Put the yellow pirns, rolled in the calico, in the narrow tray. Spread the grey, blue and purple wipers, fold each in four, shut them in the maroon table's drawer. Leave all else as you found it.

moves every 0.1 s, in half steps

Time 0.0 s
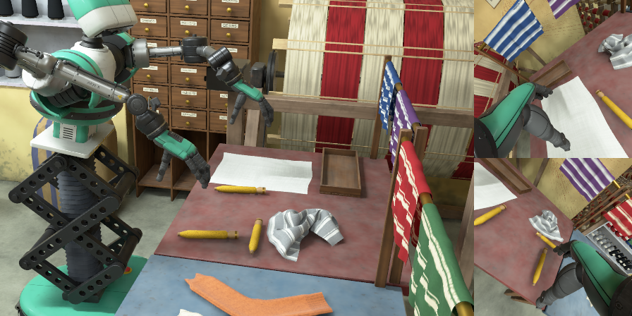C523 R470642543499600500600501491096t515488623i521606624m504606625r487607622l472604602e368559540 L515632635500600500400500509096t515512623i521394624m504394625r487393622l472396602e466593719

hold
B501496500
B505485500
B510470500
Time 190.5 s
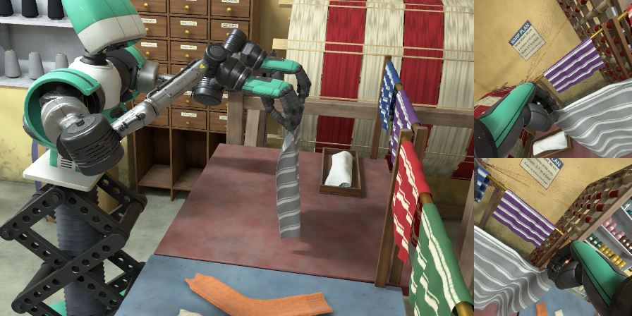C523 R533597524541591489588458479000t514543622i521556625m504556625r487552622l472554609e434594478 L543595575542591496410542509000t515458622i521444625m504443624r488448622l472446609e482610648

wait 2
R501500502 L501498502
R505500504 L503498505 B498499499
R509500509 L507500510 B497497498
R511498512502498499500 L508500511500498500500 B495496498
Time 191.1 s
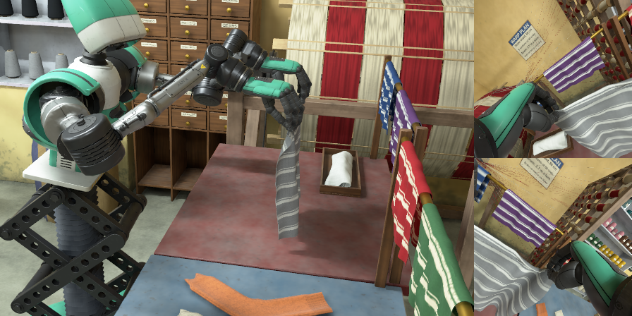C523 R533597524541591489588458478000t514543622i521556625m504556625r487552622l472554609e434594478 L544595575542591495410542509000t515458622i521444625m504443624r488448622l472446609e482610648

R512498514 L511498512 B494495498
R517500516500498500500 L516498517 B493495497
R519498519 L518498522 B492493496
R523498522500498500500 L519500524500498500500 B491493495
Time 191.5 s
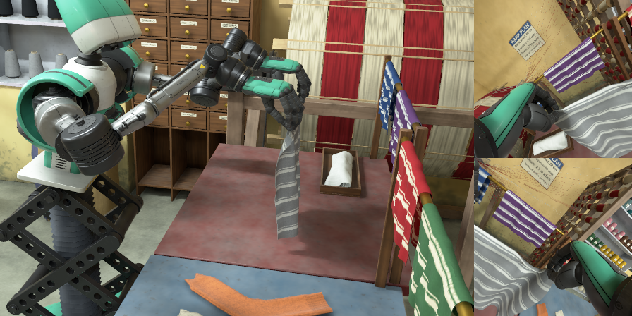C523 R533597524541591490588458479000t514543622i521556625m504556625r487552622l472554609e434594478 L544595575542591496410542509000t515458622i521444625m504443624r488448622l472446609e479610647

R525498525 L522500524 B490492495
R527498524 L523498526502498499500 B489491495
R529500530499498498500 L526500532500496500500 B488490495
R531500529499496498500 L526500532 B488490494
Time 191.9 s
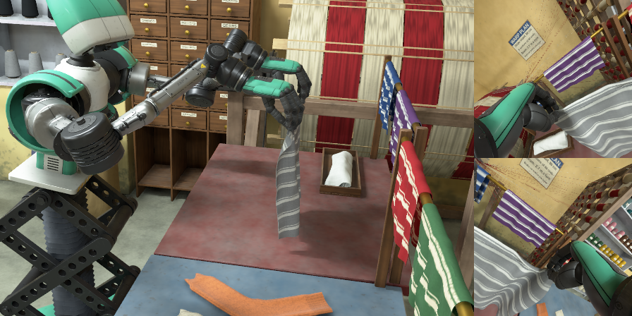C523 R533597524541591490588458478000t514543622i521556625m504556625r487552622l472554609e434593478 L544595575542591496410542509000t515458622i521444625m504443624r488448622l472446609e475610645

R532500530 L528498531 B487490494
R534498534500498500500e530490527 L531500533500498500500 B486489494
R534498534500498500500 L530498534 B486489494
R533496532 L528498535499496498500 B487489493
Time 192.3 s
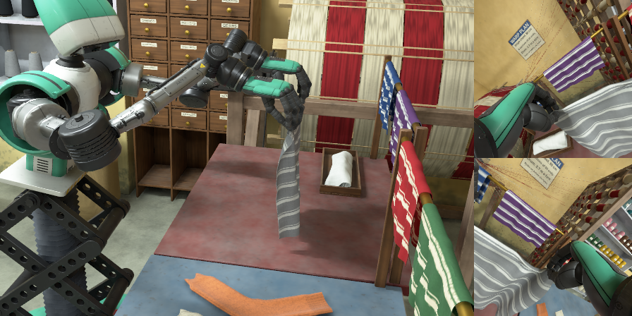C523 R533597525541591490588458479000t514543622i521556625m504556625r487552622l472554609e432592479 L544595575542591496410542509000t515458622i521444625m504443624r488448622l472446609e470610643

R535502531500496500500 L530500534 B486489493
R536500533 L531500533 B486489493
R533498532 L530500534502498499500 B486489494
R530496531501498497500 L527498533502496499500 B487489494
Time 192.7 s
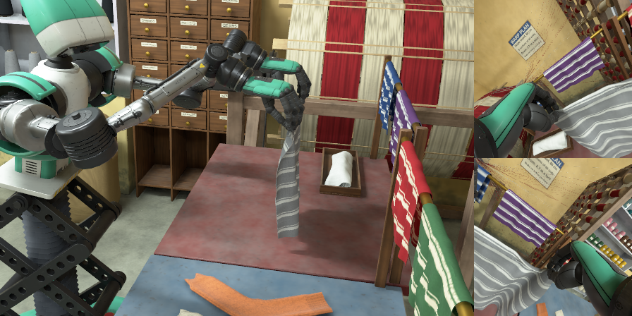C523 R533597524541591490588458478000t514543622i521556625m504556625r487552622l472554609e430591481 L544595575542591496410542509000t515458622i521444625m504443624r488448622l472446609e465610641

R532498530 L528498531500496500500 B487489494
R530500527500496500500 L526498527 B488490494
R528500526 L526500527500498500500 B489491495
R525500525 L523500526e501492515 B490492495
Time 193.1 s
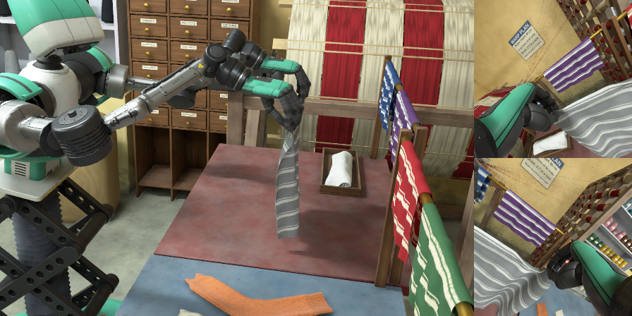C523 R533597524541591490588458479000t514543622i521556625m504556625r487552622l472554609e428591483 L543595574542591496410542509000t515458622i521444625m504443624r488448622l472446609e460610638

R525498525499498498500e514494522 L520498525 B491493496
R522498520e514492522 L518500522500498500500 B492493496
R518496517e509492518 L515498519 B493494497
R514500513 L512498514 B494495497
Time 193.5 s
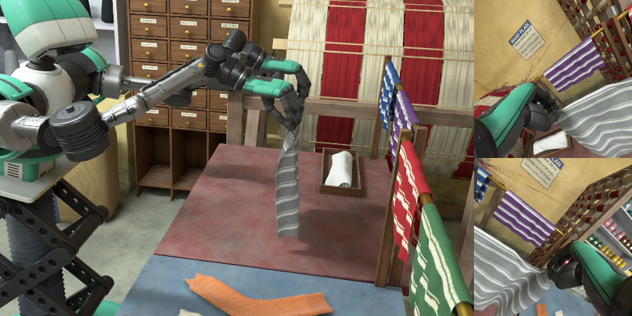C523 R533597524541591490588458479000t514543622i521556625m504556625r487552622l472554609e426589485 L543595575542591496410542509000t515458622i521444625m504443624r488448622l472446609e457608637

R510502510 L510500510 B495496497
R508498511 L507498510 B496497498
R506498506500498500500 L505500504
hold
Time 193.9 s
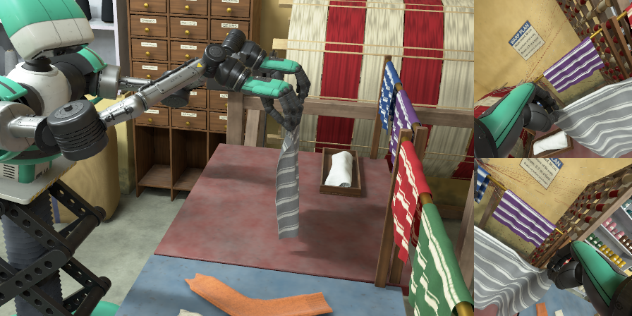C523 R533597524541591490588458479000t514543622i521556625m504556625r487552622l472554609e425589486 L543595575542591496410542509000t515458622i521444625m504443624r488448622l472446609e456608636

R501500502 L501500502
L501500502500498500500
hold
hold
